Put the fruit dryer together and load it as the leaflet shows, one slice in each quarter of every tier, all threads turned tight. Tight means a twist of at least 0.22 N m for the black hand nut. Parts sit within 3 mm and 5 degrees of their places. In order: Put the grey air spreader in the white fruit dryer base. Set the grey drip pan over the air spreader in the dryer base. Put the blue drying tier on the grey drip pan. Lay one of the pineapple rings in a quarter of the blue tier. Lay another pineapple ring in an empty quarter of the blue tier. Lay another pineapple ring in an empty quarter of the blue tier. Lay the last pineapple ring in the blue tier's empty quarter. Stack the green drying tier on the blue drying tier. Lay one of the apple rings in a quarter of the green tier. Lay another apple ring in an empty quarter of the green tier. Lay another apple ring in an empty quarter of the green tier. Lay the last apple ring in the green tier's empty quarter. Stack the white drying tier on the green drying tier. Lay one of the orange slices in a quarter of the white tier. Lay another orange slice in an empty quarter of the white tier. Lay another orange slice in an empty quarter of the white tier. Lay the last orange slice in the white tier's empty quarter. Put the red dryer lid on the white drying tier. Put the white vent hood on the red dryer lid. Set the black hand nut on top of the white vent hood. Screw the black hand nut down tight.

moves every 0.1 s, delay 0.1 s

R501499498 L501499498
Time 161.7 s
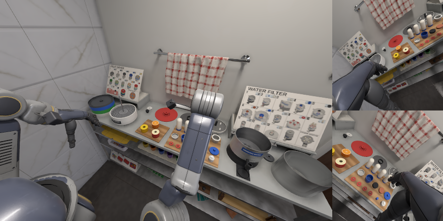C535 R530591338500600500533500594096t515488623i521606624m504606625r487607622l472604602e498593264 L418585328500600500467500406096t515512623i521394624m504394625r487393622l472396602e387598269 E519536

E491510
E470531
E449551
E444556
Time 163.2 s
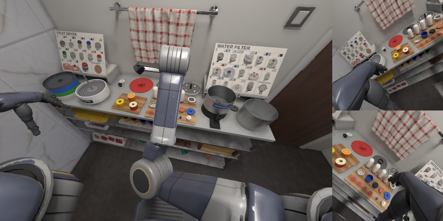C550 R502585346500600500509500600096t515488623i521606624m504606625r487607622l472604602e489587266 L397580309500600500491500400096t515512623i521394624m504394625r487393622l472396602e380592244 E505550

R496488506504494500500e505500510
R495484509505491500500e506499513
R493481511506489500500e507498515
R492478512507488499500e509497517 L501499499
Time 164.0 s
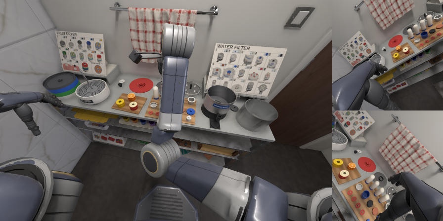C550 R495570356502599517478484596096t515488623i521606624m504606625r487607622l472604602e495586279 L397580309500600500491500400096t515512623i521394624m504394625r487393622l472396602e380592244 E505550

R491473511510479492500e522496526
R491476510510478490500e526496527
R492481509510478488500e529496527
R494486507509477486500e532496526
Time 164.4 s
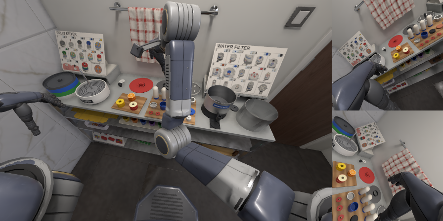C550 R491558362507594533447476581096t515488623i521606624m504606625r487607622l472604602e505583290 L397580309500600500491500400096t515512623i521394624m504394625r487393622l472396602e380592244 E505550

R497492506507476484500e535495525
R500498506505476483500e538493524
R504506506503477482500e540492522
R510513506501477482500e543491520
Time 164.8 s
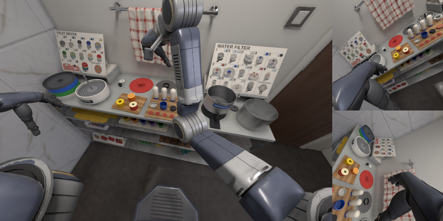C550 R489554366516587547417486554096t515488623i521606624m504606625r487607622l472604602e520581302 L397580309500600500491500400096t515512623i521394624m504394625r487393622l472396602e380592244 E505550

R515520505498477482500e546492517
R521525505495478482500e546491513
R527530504492480484500e548490510
R533533502490481486500e549491506
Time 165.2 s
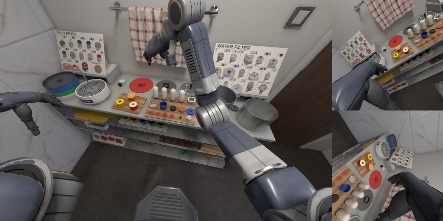C550 R495563369524582552404513523096t515488623i521606624m504606625r487607622l472604602e540577309 L397580309500600500491500400096t515512623i521394624m504394625r487393622l472396602e380592244 E505550

R540534500488483488500e549491502
R544535498486485491500e548489499
R547534496485486493500e547489495
R550532493485488496500e543489494
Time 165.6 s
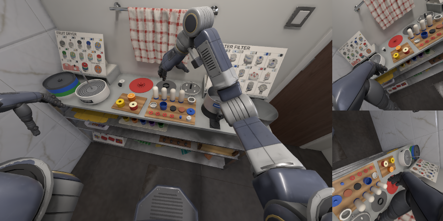C550 R511578369527586543406533493096t515488623i521606624m504606625r487607622l472604602e561573310 L396580309500600500491500400096t515512623i521394624m504394625r487393622l472396602e380593243 E505550

R551529490484491499500e541491490
R550526489485494502500e539490488
R549523488486495504500e537490485
R548520486487497505500e534490484
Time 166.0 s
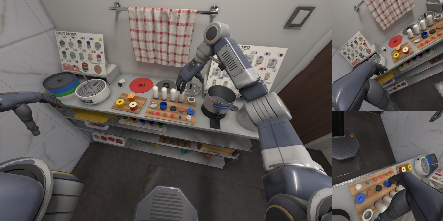C550 R533592365524593527410532472096t515488623i521606624m504606625r487607622l472604602e580569305 L396580309500600500491500400096t515512623i521394624m504394625r487393622l472396602e380592243 E505550

R545516486488499506500e529489485
R542513486490500507500e526492484
R538510486492501508500e523493485
R534508487493502507500e519493486
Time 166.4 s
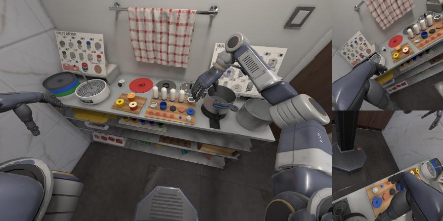C550 R554601358513599509408516464096t515488623i521606624m504606625r487607622l472604602e597564296 L396580309500600500491500400096t515512623i521394624m504394625r487393622l472396602e380592243 E505550

R531506488495502507500e516495488
R527505489496502506500e514497487
R522504490497502505500e511495491
R517503492498502504500e509496491
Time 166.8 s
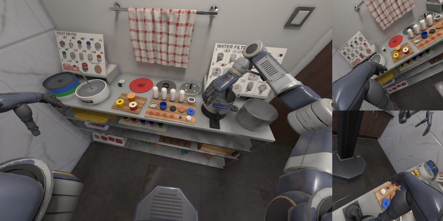C550 R566603353504600502406505466096t515488623i521606624m504606625r487607622l472604602e602562292 L396580309500600500491500400096t515512623i521394624m504394625r487393622l472396602e379593244 E505550

R513501495499502504500e506497494
R508500496e503497498
R503500497
R501500498
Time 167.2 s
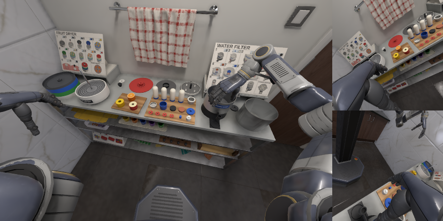C550 R571604351499600500405499468096t515488623i521606624m504606625r487607622l472604602e605560289 L396579309500600500491500400096t515512623i521394624m504394625r487393622l472396602e379592244 E505550

hold
hold
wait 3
R500499498
hold
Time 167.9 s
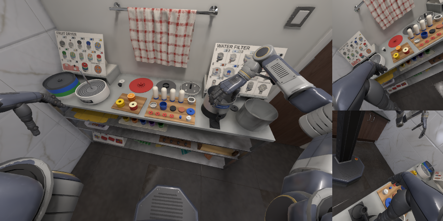C550 R571604351499600500405499468096t515488623i521606624m504606625r487607622l472604602e606561288 L396580309500600500491500400096t515512623i521394624m504394625r487393622l472396602e379593244 E505550

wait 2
Rm500499500
Ri498500500m500485500r500492501l500499501
Ri496500500m500453485r500462496l502480507
Ri495500500m501445465r502437471l505448498
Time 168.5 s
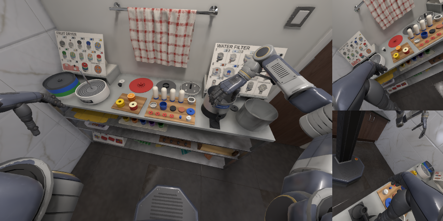C550 R571604351499600500405499468096t515488623i520606624m504596625r487601622l472603603e606561288 L396580309500600500491500400096t515512623i521394624m504394625r487393622l472396602e379593244 E505550

Rm502458453r502447450l507438471
Ri498500500m502483464r502474452l505459452
Rm501495483r501496473l502486462
Rm501499495l500500483
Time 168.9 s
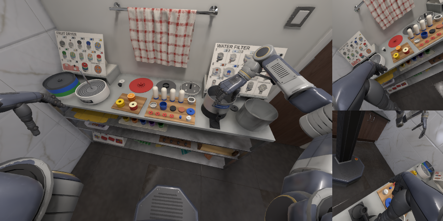C550 R571604351499600500405499468072t515488623i516605624m506544576r490540569l478538565e606561288 L396580309500600500491500400096t515512623i521394624m504394625r487393622l472396602e379593244 E505550

hold
Rm500500499r500500499l500501498 B502498500
Rr500500499l501501499 B507492500
Rl501500499 B515484500
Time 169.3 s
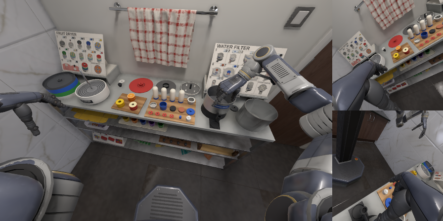C549 R572604351499600500405499468072t515488623i515606624m506544574r490540567l478539561e606561289 L396580309500600500491500400096t515512623i521394624m504394625r487393622l472396602e380593244 E505550

B523475500
R505502502499500501500 B530468500
R504502501 B535462500
B540457500
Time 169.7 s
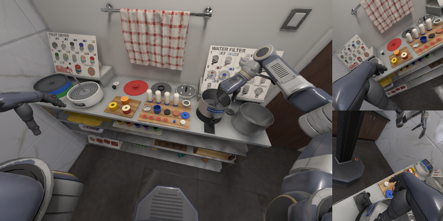C549 R572604351499600500405499468072t515488623i515606624m506544574r490540566l479539560e604561287 L397580309500600500491500400096t515512623i521394624m504394625r487393622l472396602e378592243 E505550

B542454500
B543453500
B543454500
B542456500
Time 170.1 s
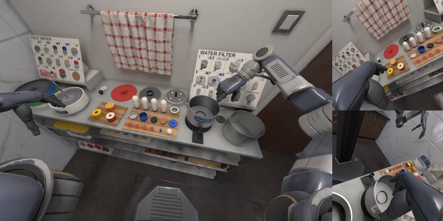C550 R571604351499600499405499468072t515488623i515606624m506544574r490540566l479539560e603561286 L396580309500600500491500400096t515512623i521394624m504394625r487393622l472396602e377592241 E505550

B538459499
B534463499
B528470500
B521477500
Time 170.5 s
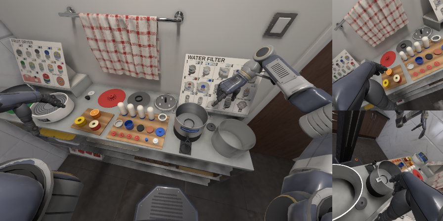C550 R571604350499600499405498468072t515488623i515606624m506544574r490540566l479539560e603561286 L396579308500600500491500400096t515512623i521394624m504394625r487393622l472396602e377592241 E505550

B513485500
B506494500
hold
hold
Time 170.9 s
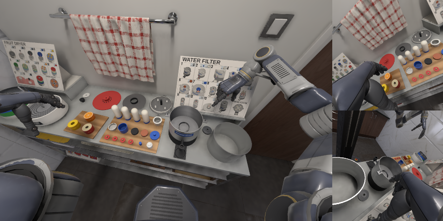C550 R571604350498600499405498468072t515488623i515606624m506544574r490540566l479539560e605561288 L396579308500600500491500400096t515512623i521394624m504394625r487393622l472396602e378593243 E505550

hold
hold
hold
hold
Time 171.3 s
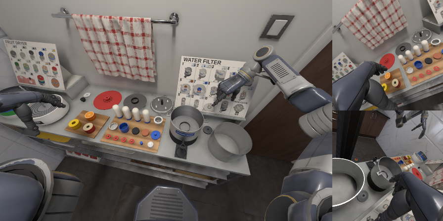C550 R571604351499600499405499468072t515488623i515606624m506544574r490540566l479539560e606561289 L396580309500600500491500400096t515512623i521394624m504394625r487393622l472396602e380593244 E505550

hold
hold
R498509497500501500500t500507502i500493502
R496520496500502500500t500512501i500489501
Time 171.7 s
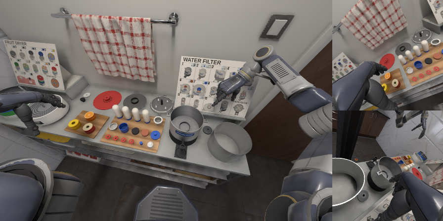C550 R571604351499600500405499468072t515488623i515605624m506544574r490540566l479539560e606561289 L396580309500600500491500400096t515512623i521394624m504394625r487393622l472396602e380593244 E505550

R494531493499503500500t500511501i500489501
R492539492499503500500t500511500i500490500e503520494
R491542491500503500500t500507501i500492501m500500499r500500499l500501499e503521493
R491541491500503500500t500502500i500497500m500500501r500500499e502521492
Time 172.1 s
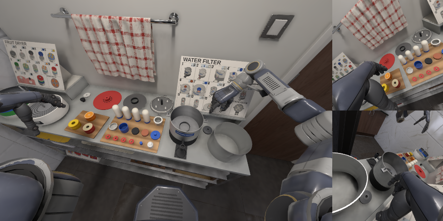C550 R568620348499600498404498473050t515502625i516591625m506544574r490540566l479539560e607568286 L396580309500600500491500400096t515512623i521394624m504394625r487393622l472396602e379592244 E505550

R493538491500502500500t500506500i500494500m500500499
R495535492t500516499i500484499m500500497r500500498l500500498
R496527494t500499500i500499500m500499500r500500501l500500501
R497519495t500495500i500507500m500500501r500500501
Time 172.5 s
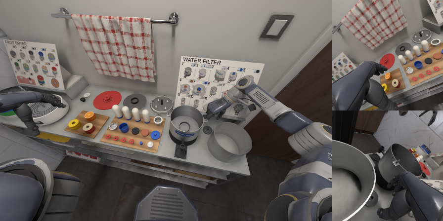C550 R565636345499600498403499475033t515513625i515578626m506544572r490540565l479539558e607577283 L396580309500600500491500400096t515512623i521394624m504394625r487393622l472396602e379593244 E505550

R499510497m500500502
hold
R500499499
hold
R500500499
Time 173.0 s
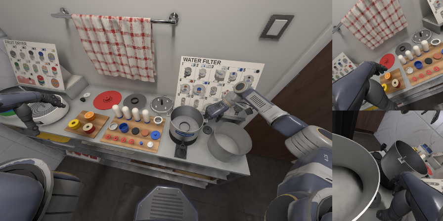C550 R564640344499600498403499475046t515505625i515589626m506543574r490540566l479539560e607580282 L396580309500600500491500400096t515512623i521394624m504394625r487393622l472396602e379593244 E505550

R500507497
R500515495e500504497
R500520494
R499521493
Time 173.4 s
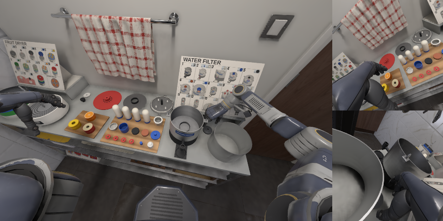C550 R564644343499600498403499475047t515505625i515589626m506543574r490540566l479539560e607582282 L396580309500600500491500400096t515512623i521394624m504394625r487393622l472396602e379593244 E505550

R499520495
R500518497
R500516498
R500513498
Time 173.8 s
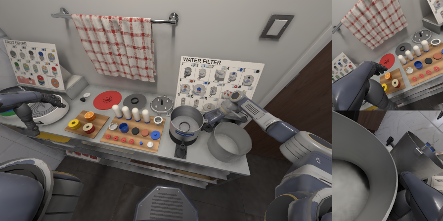C550 R564654341499600498403499475047t515505625i515589626m506543574r490540566l479539560e605587281 L396580309500600500491500400096t515512623i521394624m504394625r487393622l472396602e379593244 E505550

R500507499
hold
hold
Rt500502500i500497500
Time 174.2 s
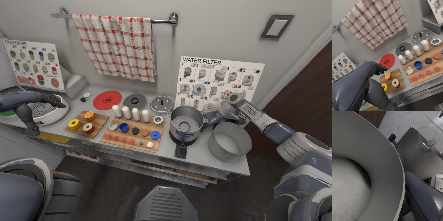C550 R564656341499600498403499475047t515505625i515589626m506543574r490540566l479539560e605588281 L396580309500600500491500400096t515512623i521394624m504394625r487393622l472396602e379593244 E505550

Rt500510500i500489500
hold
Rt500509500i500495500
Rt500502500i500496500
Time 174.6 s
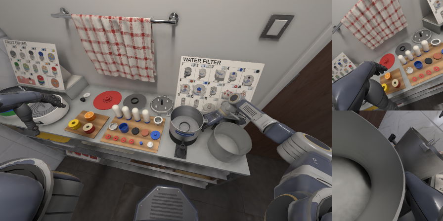C550 R564656341499600498403499475033t515513625i515579626m506543574r490540566l479539560e605588281 L396580309500600500491500400096t515512623i521394624m504394625r487393622l472396602e379593244 E505550

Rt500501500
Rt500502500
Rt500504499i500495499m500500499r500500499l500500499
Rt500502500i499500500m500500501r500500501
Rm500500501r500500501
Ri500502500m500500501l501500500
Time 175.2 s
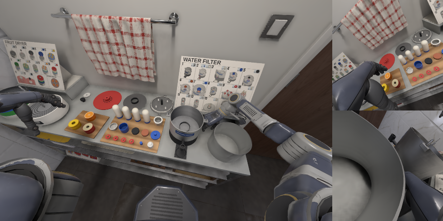C550 R564656341499600498403499475027t515518625i515575625m506543574r490540566l478539559e605588281 L396580309500600500491500400096t515512623i521394624m504394625r487393622l472396602e379593244 E505550

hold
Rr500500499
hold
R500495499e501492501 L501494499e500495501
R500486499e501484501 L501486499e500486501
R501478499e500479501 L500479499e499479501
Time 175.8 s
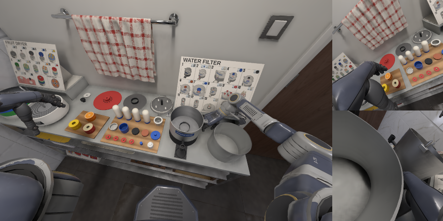C550 R564656341499600498403499475028t515517625i515576625m506543575r490540566l479539559e605588281 L396579309500600500491500400096t515512623i521394624m504394625r487393622l472396602e379593244 E505550

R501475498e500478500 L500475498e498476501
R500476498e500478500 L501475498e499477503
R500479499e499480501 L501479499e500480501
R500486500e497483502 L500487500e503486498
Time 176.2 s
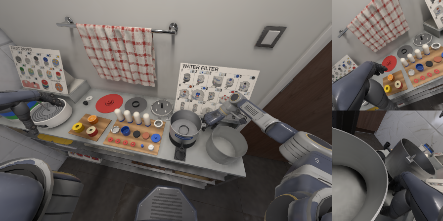C550 R564655341499600498403499475028t515517625i515576625m506543575r490540566l479539559e605588281 L396578309500600500491500400096t515512623i521394624m504394625r487393622l472396602e379592244 E505550

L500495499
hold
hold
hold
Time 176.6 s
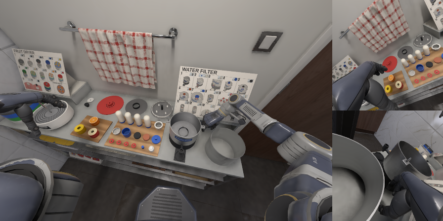C550 R564657341499600498403499475028t515517625i515576625m506543575r490540566l479539559e605588281 L396580309500600500491500400096t515512623i521394624m504394625r487393622l472396602e380593243 E505550

hold
R501489502
R502477504t500496499i500504500
R505465504t500488499i500512500
R508457503500501499500t500488500i500512500e509478501
